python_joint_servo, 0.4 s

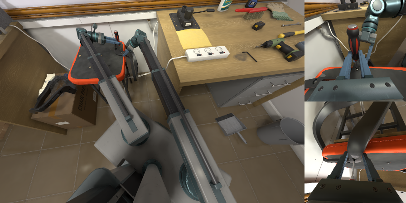R joints -55 233 238 36 -66 -64, 507 692 592, -21 64 -74, -94 -35 -4, 47. L joints 69 181 181 69 -110 82, 492 729 686, 69 -64 -34, -68 -74 0, 20. Torso joints 281. Camera 12 40 1211, 36 27 -89, 59 -81 0
right.servo_j([-0.952, 0.233, 0.238, 0.628, -1.160, -1.125])
right.gripper.move(0.047)
left.servo_j([1.199, 0.181, 0.181, 1.197, -1.921, 1.438])
left.gripper.move(0.020)
torso.move(0.281)

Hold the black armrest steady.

right.servo_j([-0.951, 0.232, 0.237, 0.623, -1.149, -1.109])
right.gripper.move(0.038)
left.servo_j([1.197, 0.188, 0.189, 1.208, -1.981, 1.417])
left.gripper.move(0.000)
